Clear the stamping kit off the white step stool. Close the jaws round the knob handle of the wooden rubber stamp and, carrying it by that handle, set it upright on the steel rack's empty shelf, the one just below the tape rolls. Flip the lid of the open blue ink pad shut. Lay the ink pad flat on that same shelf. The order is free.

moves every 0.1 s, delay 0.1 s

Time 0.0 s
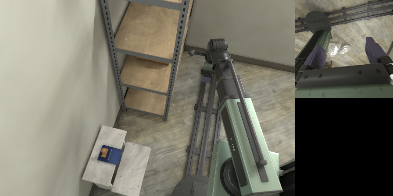C562 R576745418500600500526500597094e578696393

hold
R494500497500500501500
R484500492501501502500
R471500486502501504500
R460499480503501506500
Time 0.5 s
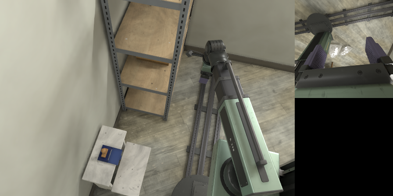C562 R569744415497600502527499596094e574696389

R455499477503502508500
R454499476503502508500
R453498477503502508500
R453498477503502508500
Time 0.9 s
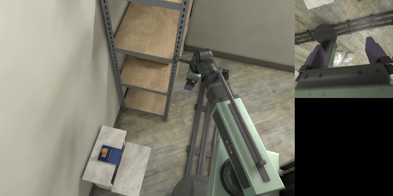C562 R548744404486599507530498595094e562696377

R453497476503502508500
R453497476503502508500
R453496477502501508500
R453496477502501509500
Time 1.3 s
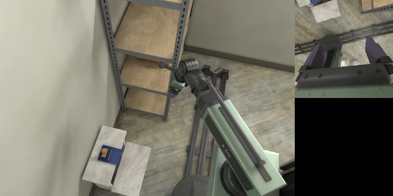C562 R527743394476596512533497594094e550696366

R453495477503502509500
R453495476503502508500
R453495476502501508500
R453494477502501509500
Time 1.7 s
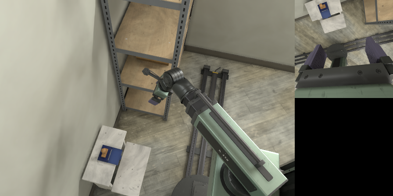C562 R506741383465592516536497593094e538696355

R453493477503501509500
R453493477503501508500
R453493476502501508500
R454492477502501509500
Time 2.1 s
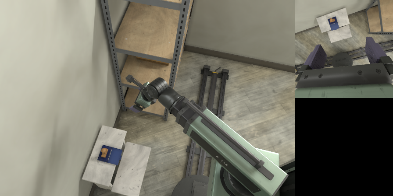C562 R486738373455587521538497592094e526696346

R454492477502501509500
R454492476502501508500
R453491476503502509500
R453490477503501509500
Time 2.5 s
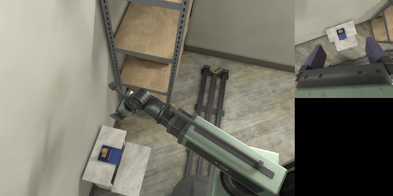C562 R468735364447581525540498591094e516696339

R458491479502501508500
R465493482502501507500
R474494486501500505500
R481495490501500504500
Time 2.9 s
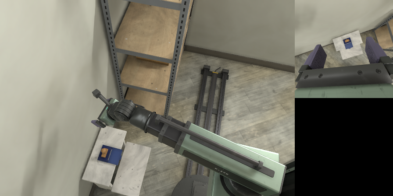C562 R449732355439573529542500591094e502696330

R488497495
hold
hold
hold
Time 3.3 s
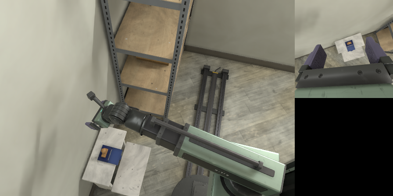C562 R446731353437572530543500590094e500696328

R500501500
R500503500
R500507500e500507500
R500510500e500510501
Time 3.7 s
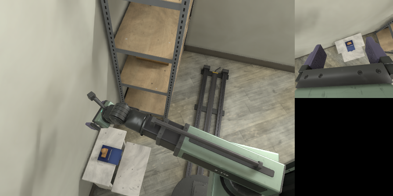C562 R446732353437572530542500591094e500697328

R500513500e500513501
R500516500e500516501
R500519500e500519501
R500522500e499520501
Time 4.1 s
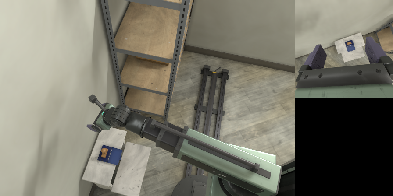C562 R446739353437572530542500591094e500704328

R500525500e499521501
R500528500e497521502
R500528500e498521501
R500526500e499521501
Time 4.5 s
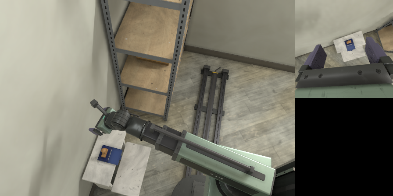C562 R446750353438573529542500591094e499714329

R500525500e500521500
R500525500e500521501
R500525500e500521501
R500525500e500521501
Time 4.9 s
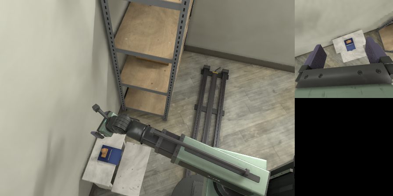C562 R446760353438573529542500591094e499724329

R500526500e499521501
R500526500e499521501
R500525500e500521500
R500525500e500521500
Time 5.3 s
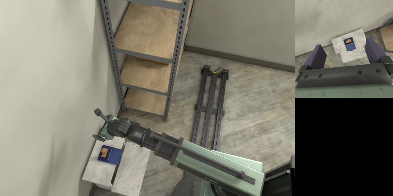C562 R447770353438573529542500591094e499734329

R500525500e500521501
R500526500e499521501
R500526500e499521501
R500526500e499521501
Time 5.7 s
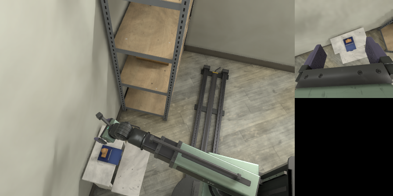C562 R446780353438573529542500591094e499744329

R500525500e500521500
R500525500e500521500
R500526500e500521501
R500526500e499521501
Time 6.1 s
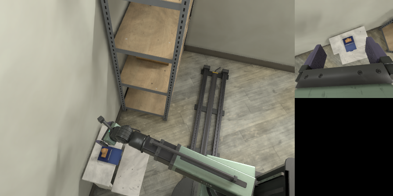C562 R446790353438573529542500591094e499754329

R500525500e500521500
R500525500e500521500
R500525500e500521500
R500526500e499521501
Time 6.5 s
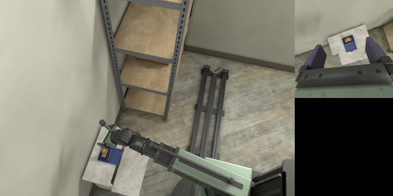C562 R446800353438573529542500591094e499764329

R500525500e500521500
R500525500e500521500
R500525500e500521500
R500526500e499521501
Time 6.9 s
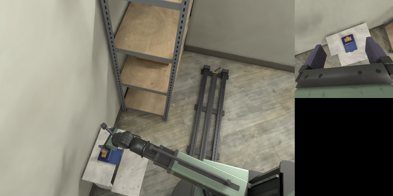C562 R446809353438573529542500591094e499772329

R500526500e499521501
R500525500e500521500
R500525500e500521500
R500525500e500521500
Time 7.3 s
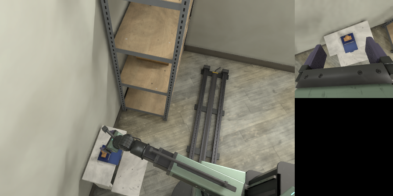C562 R446820353438573529542500591094e499784329

R500523500e501521500
R500520500e502521499
R500516500e502518500
R500512500e501512500
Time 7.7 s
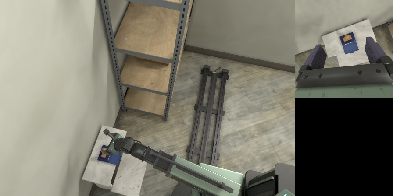C562 R446828354437572530542500591094e500792329

R500508500e500508500
R500504500e500504500
hold
hold
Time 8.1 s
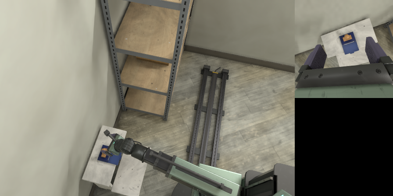C562 R446831354437572530542500591094e500796329

R500501500
R500504500
R500508500e500508500
R500513500e500513500
R500518500e500518500
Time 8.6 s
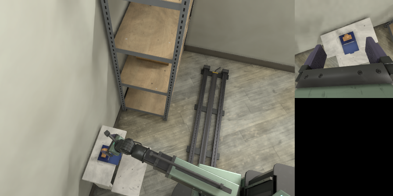C562 R446834354437572530542500591094e500799329

R500522500e500520500
R500525500e499521501
R500528500e498521501
R500527500e498521501
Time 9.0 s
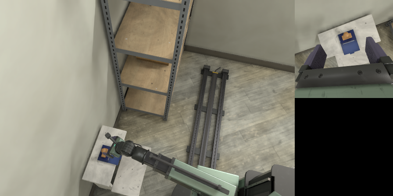C562 R446844354438573529542500591094e499809329

R500526500e499521501
R500526500e500521500
R500525500e500521500
R500525500e500521500
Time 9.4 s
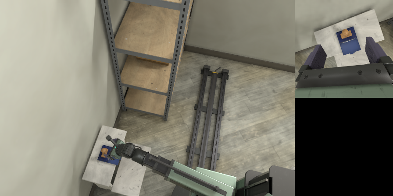C562 R446855354438573529542500591094e499819329

R500525500e500521500
R500526500e499521501
R500526500e500521501
R500525500e500521500
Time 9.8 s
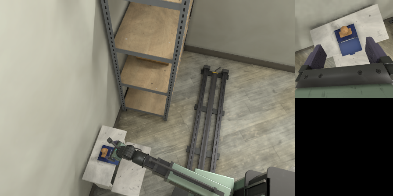C562 R446865354438573529542500591094e499829329

R500525500e500521500
R500525500e500521500
R500525500e500521500
R500526500e500521501
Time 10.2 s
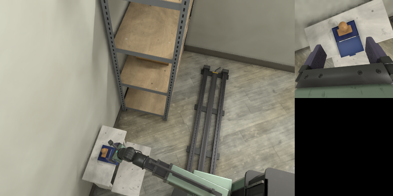C562 R446874354438573529542500591094e499839329

R500526500e500521500
R500525500e500521500
R500524500e500521500
R500521500e502521500
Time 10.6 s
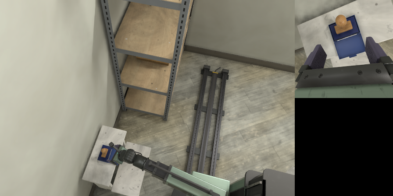C562 R446884354438573529542500591094e499849329

R500517500e502519499
R500511500e501512500
hold
hold
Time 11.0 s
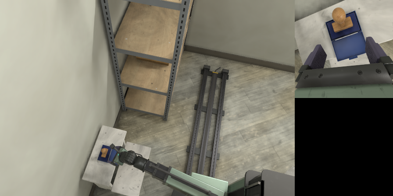C562 R446890354437572530542500591094e500855329

R493504502498500496500
R485509506496500493500
R479511509496500491500
R477511510496500490468
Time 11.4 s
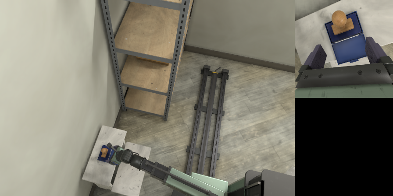C562 R441893356444578526542500591094e491854333

R474508511496500493500
R474505512498500496500
R478502510
R483500507
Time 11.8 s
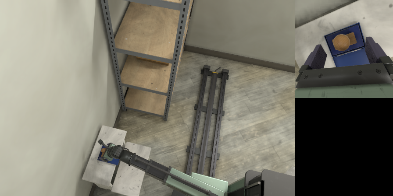C562 R430895361450583523542500591079e477854339

R490500505
R494500503
hold
R499500500500500501460
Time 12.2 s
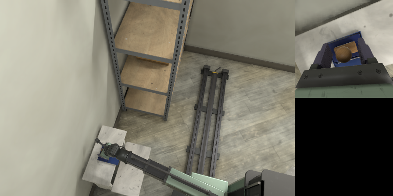C562 R426895362450583524542500591062e474854340

R500500500500500501460
R500500500500500500460
hold
R500500500500500500460
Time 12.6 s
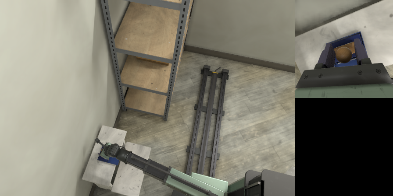C562 R426895362449583524542500591033e474855340

R500499500500500500467
hold
R500500500
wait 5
R500498500
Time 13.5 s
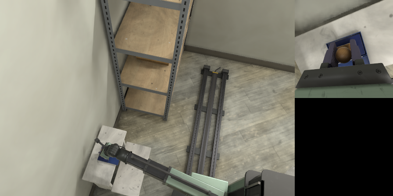C562 R426895362449583524542500591030e474854340

R500492500e500492500
R500483500e501484500
R501476500e501479500
R501475500e502478499
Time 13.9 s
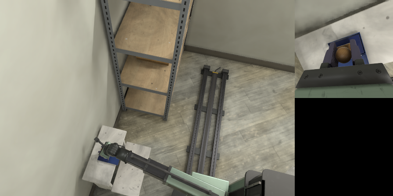C562 R427888362449583524542500591030e474848340

R500477500e500479500
R500483500e499482501
R500492500e499491500
hold
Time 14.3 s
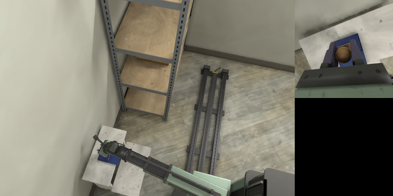C562 R427881362450583523542500591030e474841340

hold
R500499500
R500497500
R500494500e500494500
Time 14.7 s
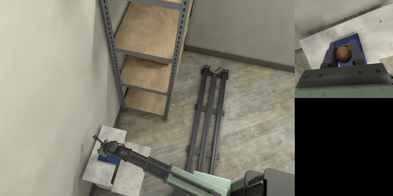C562 R427881362449583524542500591030e474841340

R500491500e500491500
R500487500e500487500
R500484500e500484500
R500481500e500481500
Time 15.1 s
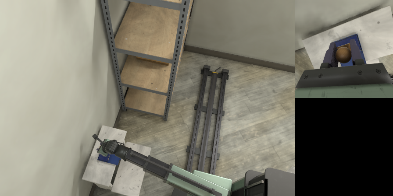C562 R427875362449583524542500591030e474835340

R500478500e501480500
R500476500e501479499
R500473500e502479499
R500472500e502479499
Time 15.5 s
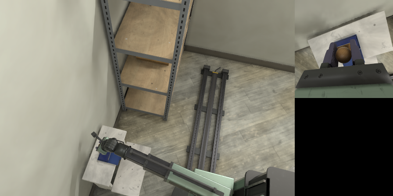C562 R427865362449582524542500591030e474825340

R500474500e501479499
R500474500e501479500
R500475500e500479500
R500474500e501479500
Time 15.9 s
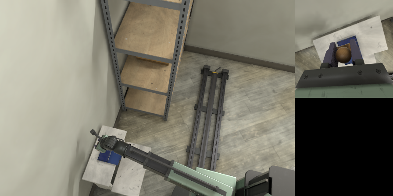C562 R427855362448582524542500591030e474815340

R500474500e501479500
R500474500e501479500
R500474500e501479500
R500474500e501479500
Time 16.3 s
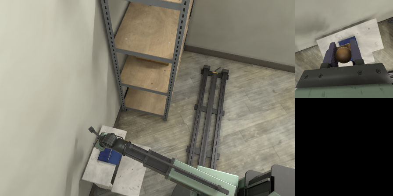C562 R427845362448582524542500591030e474805340

R500474500e501479500
R500474500e501479500
R500473500e501479500
R500474500e500479500
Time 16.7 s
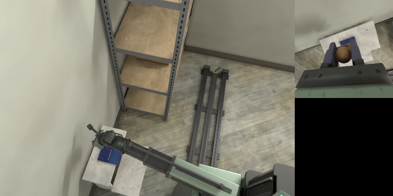C562 R426835362448582524542500591030e475795340

R500474500e500479500
R500474500e501479500
R500474500e501479500
R500474500e501479500
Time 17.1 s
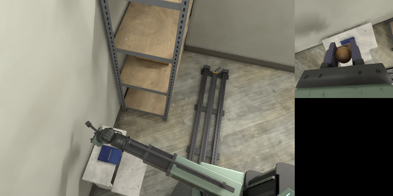C562 R427826362448582524542500591030e474787340

R500474500e501479500
R500474500e501479500
R500474500e501479500
R500475500e500479500
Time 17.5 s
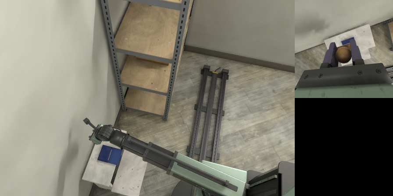C562 R426815362448582524542500591030e474775340

R500474500e501479500
R500473500e501479499
R500473500e501479499
R500474500e500479500
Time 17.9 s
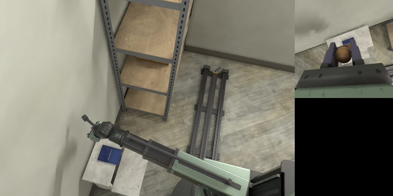C562 R426805362448582524542500591030e475765340

R500474500e501479500
R500474500e501479500
R500474500e501479500
R500474500e501479500
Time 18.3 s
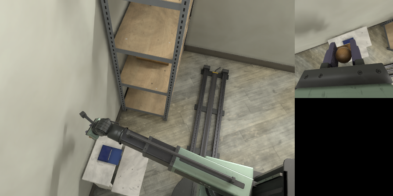C562 R426795362448582524542500591030e474755340

R500476500e500479500
R500478500e499479501
R500482500e498480501
R500486500e499486500
